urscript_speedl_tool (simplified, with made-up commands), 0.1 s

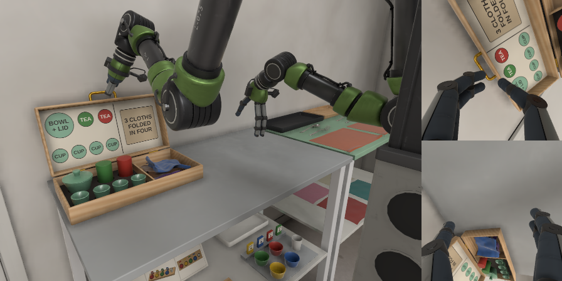R 132 248 926, -21 96 19, 41 26 -87, 126, tips 0 -75 145, 12 74 147, -12 74 147. L -334 113 898, -52 55 65, -18 68 -71, 21, tips 0 19 145, 12 -19 147, -12 -18 146. Base. Camera 1290, 0 32 95, 100 1 0

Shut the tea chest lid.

right: speedl(in_tool([0.039, 0.011, -0.022, -0.01, 0.05, 0.05]), a=5)
right: rq_move(0)
right: set_thumb([0.000, 0.000, 0.000])
right: set_index([0.000, 0.000, 0.000])
right: set_middle([0.000, 0.000, 0.000])
left: speedl(in_tool([-0.017, -0.040, 0.047, -0.03, 0.07, -0.61]), a=5)
left: rq_move(213)
left: set_thumb([0.000, 0.000, 0.000])
left: set_index([0.000, 0.000, 0.000])
left: set_middle([0.000, 0.000, 0.000])
set_base([0.000, 0.000, 0.00])
